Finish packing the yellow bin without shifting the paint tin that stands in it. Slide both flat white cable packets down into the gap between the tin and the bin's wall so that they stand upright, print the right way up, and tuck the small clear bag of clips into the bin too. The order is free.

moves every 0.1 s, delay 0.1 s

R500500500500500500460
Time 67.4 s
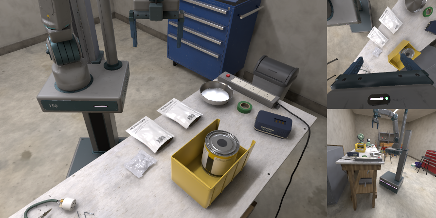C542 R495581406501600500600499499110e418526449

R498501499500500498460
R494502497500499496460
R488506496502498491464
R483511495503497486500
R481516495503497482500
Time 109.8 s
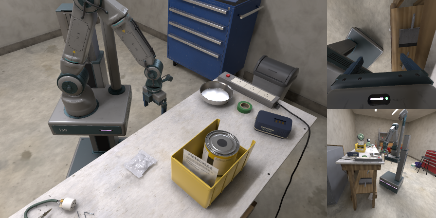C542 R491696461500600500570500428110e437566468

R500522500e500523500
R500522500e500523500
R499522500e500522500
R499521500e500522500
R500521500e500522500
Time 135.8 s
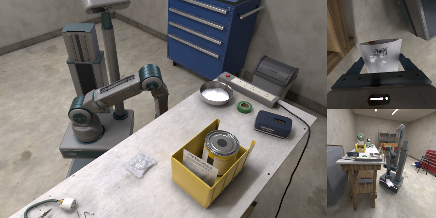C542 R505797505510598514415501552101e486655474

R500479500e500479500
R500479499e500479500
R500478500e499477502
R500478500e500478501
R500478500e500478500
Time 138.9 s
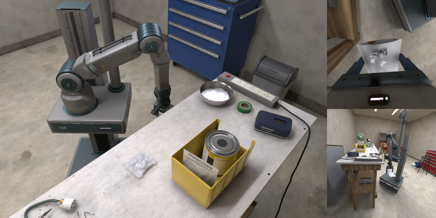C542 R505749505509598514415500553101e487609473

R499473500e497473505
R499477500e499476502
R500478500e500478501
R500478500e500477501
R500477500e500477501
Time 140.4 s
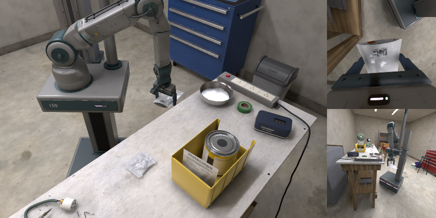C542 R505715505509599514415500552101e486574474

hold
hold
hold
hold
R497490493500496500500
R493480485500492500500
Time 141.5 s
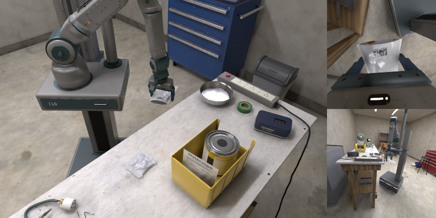C542 R499697490506598517404501529101e476556477

R486458458500480500500e468468490
R488461454500481500500e470472486
R489463453500481500500e473476486
R491467451500480501500e477481483
R493471448500479501500
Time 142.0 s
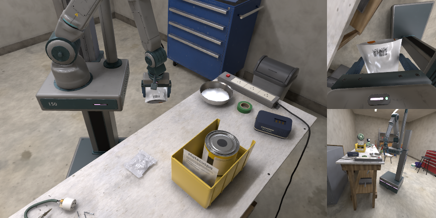C542 R492677468500598518400501496101e460540472

R496476445500479500500
R499480443500480500500e495497484
R501486441500480500500e505504489
R503491441500480500500e514510493
R505496440500481500500e520515490
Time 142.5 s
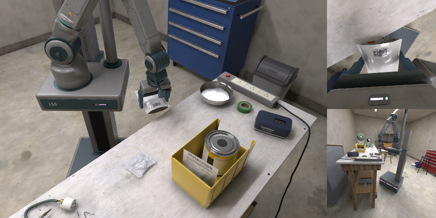C542 R491667440493598516408500461101e455537464

R507500440500481500500e524520489
R508503441500482500500e527524488
R509505446499483500500e524524484
R507505458499487500500e518520486
R504504472500491500500e514515492
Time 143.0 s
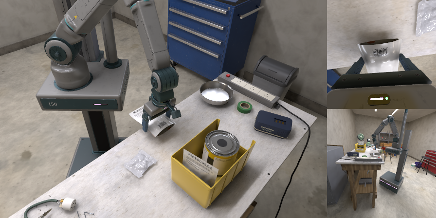C542 R494667411488598513425500434101e467547457

R502502486e508509499
R501500496
hold
hold
hold
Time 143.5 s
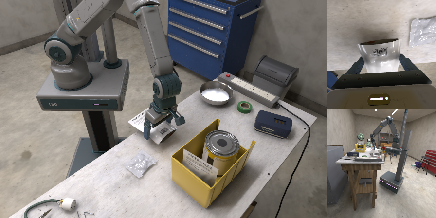C542 R495668406487598513428500430101e471551455

R500503500
R500508500
R500513500
R500516501
R499514501
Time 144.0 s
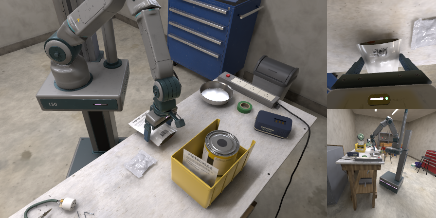C542 R495672406487598513428500430101e472553454

R499510500499499499500
R500505500
R500503500500500500509
R500502500
hold
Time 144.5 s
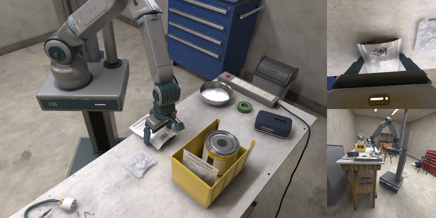C542 R495676406488598512428500430110e474555453

hold
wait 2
R500490500
R500480500
R499472500500503500500
R499472501500507500500
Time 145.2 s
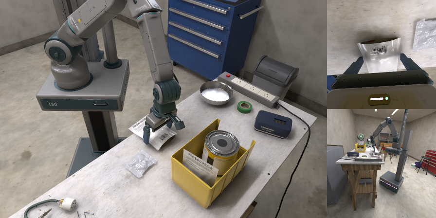C542 R495672406488598512428500430110e472553454

R498481500500514500500
R497491501500518500500
R497497501500521500500
R498498501500521500500
R497498500500521500500
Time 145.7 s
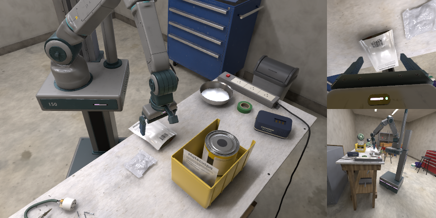C542 R494664406491598515414500449110e469549457

R497498500500521500500
R497498500500521500500
R497498500500521500500
R497498500500521501500
R497498500500521501500
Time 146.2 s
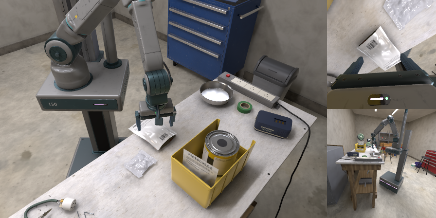C542 R493663407497598517401500484110e468548457

R498499500500521500500
R498499500499521500500
R497498500499521500500
R497498500500521500500
R497498500500521500500
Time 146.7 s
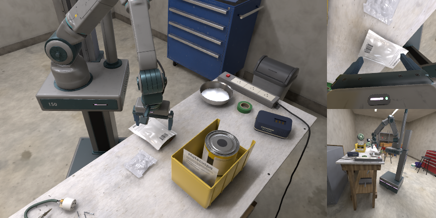C542 R492663407503599517402500520110e467547459

R497498500500521500500
R497498500500521500500
R497498499500521500500
R497498499500521500500e502500508
R498498500500521500500
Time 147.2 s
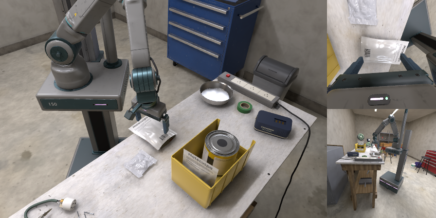C542 R490662406509598515416500554110e466546461

R497498500500521500500
R497499499500520500500
R495498500501520500500
R493499502503519500460
R489501504507517499460
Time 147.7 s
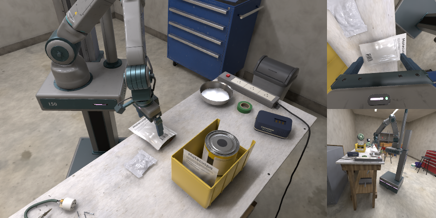C542 R489661406514598511441499581110e466546465

R484504506511514497460
R480505509515513496460
R478505511517512495464
R477504511517511495500
R478505510517511494500
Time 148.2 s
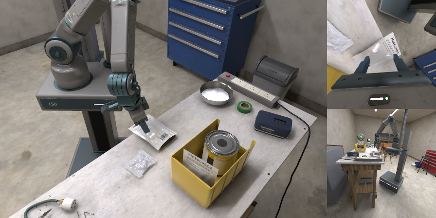C542 R481663410523594526463484591070e464545456

R479505509517511494500
R479505509518511495500
R480504509518511495500e501515466
R481505509518511495500
R483505508517511495500
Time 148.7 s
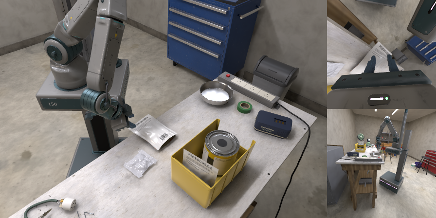C542 R470665415539580546478460589034e463549439

R484505507517511495500
R485505506517512495500
R487505506517512494500
R488505505517511494500
R489505504517511494500e494529463
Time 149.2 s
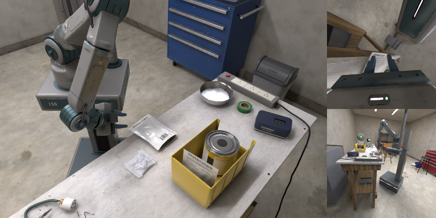C542 R462668418556560557489437577034e461559421

R491506503517511495500
R493506503517511495500
R495506502518511495500
R496506501518511495500e480528467
R498507501517511495500e469523465
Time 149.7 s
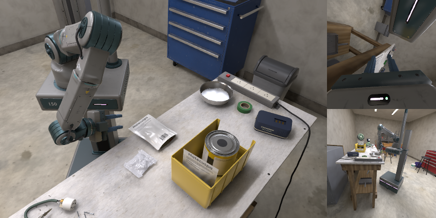C542 R458671420572536560495417556034e456574403

R499506500517512495500e459519464
R500506499517512494500e455520465
R501506498517511495500e461524471
R503507498517511495500e464527475
R505507498517511495500e466527478
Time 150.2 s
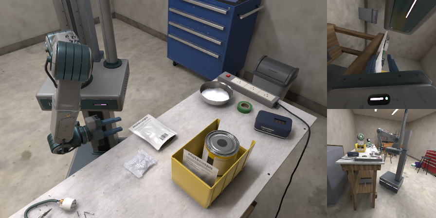C542 R458674420585512551495405530034e438585386

R505507497516511495500e467528481
R505506497515510495500e469526484
R505504498512508496500e473520488
R504503498508505498500e480513493
hold
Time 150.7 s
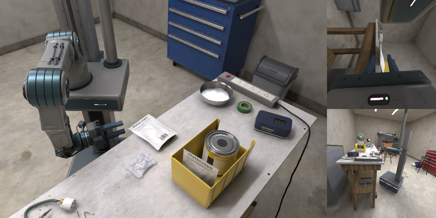C542 R460677419593492536490401505034e422598378

R500501500501501500500
hold
hold
hold
R507499503500500500492
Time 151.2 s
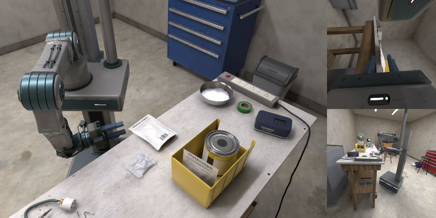C542 R461678418594490533489401502034e420600377

R515498506
R525498510
R531498513
R534497514500499500500
R533497513
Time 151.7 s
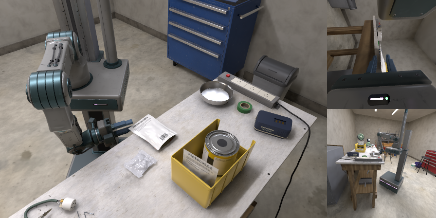C542 R471677422594490533489401502026e425599378

R527497510e521496507
R519498507e515497505
R511499505
R505500502
R502500501
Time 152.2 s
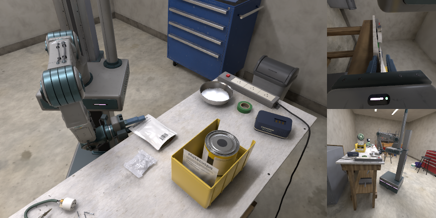C542 R482676426593490534489401502026e433598381

hold
hold
R500500500500500500474
hold
hold
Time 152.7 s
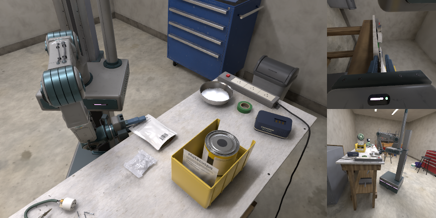C542 R482676427593490534489401502005e433598381

hold
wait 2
R499488499
R500474496502501500500
R502457490506504500500
R505448485510507500500e488451512
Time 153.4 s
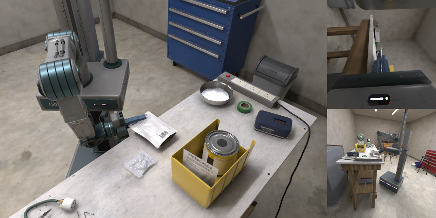C542 R483670426594490533489401500003e432593382

R510443481513509499500e489448517
R517444481514510499500e491450521
R524447480515511499500e492453523
R528449480516511499500e495456526
R530454480517512498500
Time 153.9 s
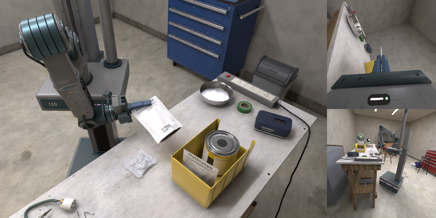C542 R490642416598484514487403479003e427568390

R530458480518512499500
R530462480518512499500
R530465480517512499500
R529469480517512499500
R528472479517512499500
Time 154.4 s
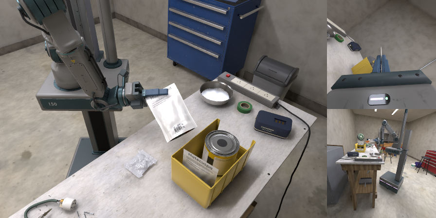C542 R505622406598482489478414454003e425550404

R527475478517512500500e501478526
R526477478517512500500e502480526
R525479479517512500500
R523481478517513499500
R521483477517513499500
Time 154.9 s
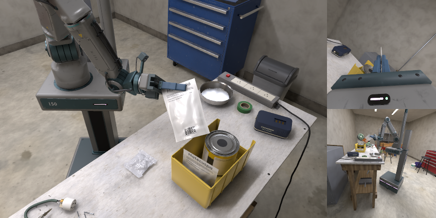C542 R518610395593488464466431436003e425539416

R521485477517512500500
R519487476517512500500
R517489476518512499500
R516491475517512499500
R515492475517512500500
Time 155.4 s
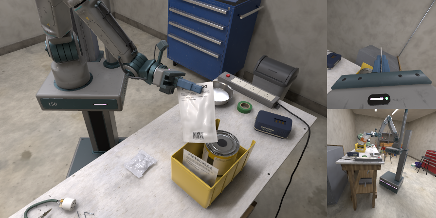C542 R528603384583501444450454427003e425535424

R513494474517512500500
R512495474517512500500
R511498472517512499500
R510499472517512499500
R508501471517512500500
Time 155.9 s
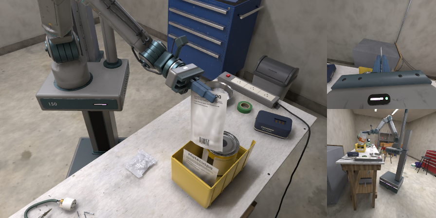C542 R534601370570519431435476428003e427534426

R507502471517512500500
R506504471517511500500
R505504473516511499500
R504503479512508499500
R502502487508506500500
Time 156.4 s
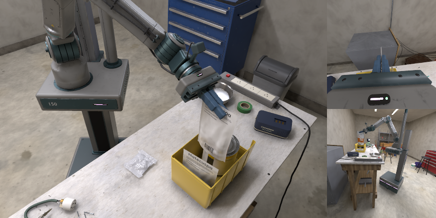C542 R538602356556539427422497438003e432537424

R501501494504503500500
hold
R499500500
hold
hold
R499508498
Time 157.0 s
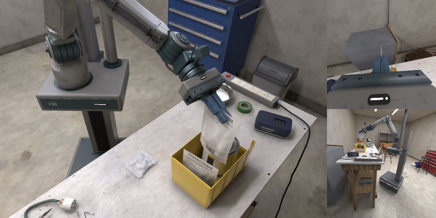C542 R538603354554542427420500441003e433538424

R499517497
R499533497
R499543498501500500500
R499550500
R500550500
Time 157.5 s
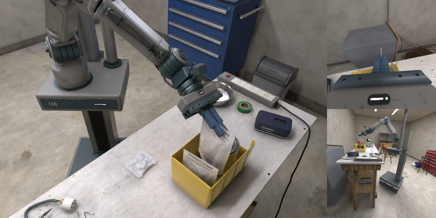C542 R538617352554543427419500441003e436542418

R501547502
R502541502e514522485
R501531503
R500521502
R500512501
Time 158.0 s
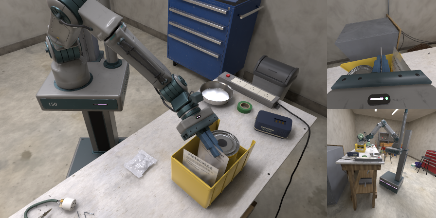C542 R539637353554543427419500441003e442553409

R500506500500500500515
hold
hold
hold
hold
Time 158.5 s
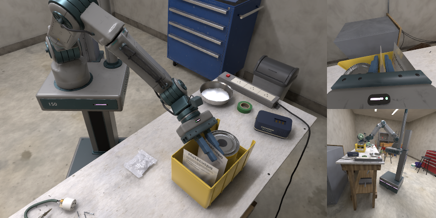C542 R539640353554543427419500441018e443556407

hold
hold
hold
hold
hold
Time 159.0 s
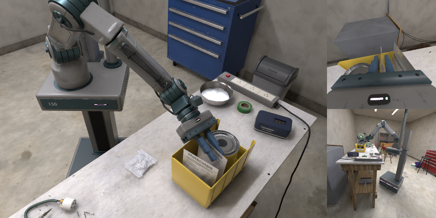C542 R539640353554543427419500441018e443556407

hold
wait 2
R497492503
R494483507
R491472512500499501500
R487469515500498503500
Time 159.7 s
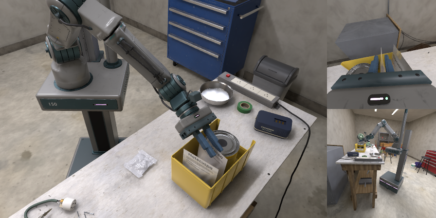C542 R537635355554543427420500441018e441553409

R484475516500495507500
R482487517500493511500
R482497517500490514500
R482502516500489516500
R481504515501488516500
